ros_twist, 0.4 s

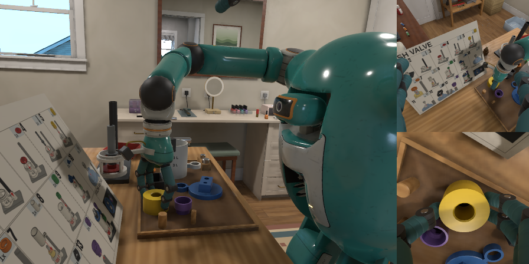R 468 7 40, 0 0 -100, 51 -86 0, 48, tips 0 -33 145, 12 32 146, -12 32 146. L 425 231 425, 70 -45 -56, -57 -82 -4, 126, tips 0 75 145, 12 -74 147, -12 -74 147. Base. Camera 495 589 333, -19 -95 -23, -98 18 5

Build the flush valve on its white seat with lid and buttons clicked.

right_twist: {linear: {x: 0.002, y: -0.002, z: 0.104}, angular: {x: 0.00, y: 0.00, z: 0.00}}
right_gripper: {position: 0.032}
right_thumb: {thumb_x: 0.000, thumb_y: 0.005, thumb_z: -0.001}
right_index: {index_x: 0.000, index_y: -0.007, index_z: -0.001}
right_middle: {middle_x: 0.000, middle_y: -0.008, middle_z: -0.001}
left_twist: {linear: {x: 0.000, y: 0.000, z: 0.000}, angular: {x: 0.00, y: 0.00, z: 0.00}}
left_gripper: {position: 0.126}
left_thumb: {thumb_x: 0.000, thumb_y: 0.000, thumb_z: 0.000}
left_index: {index_x: 0.000, index_y: 0.000, index_z: 0.000}
left_middle: {middle_x: 0.000, middle_y: 0.000, middle_z: 0.000}
cmd_vel: {linear: {x: 0.000, y: 0.000}, angular: {z: 0.000}}
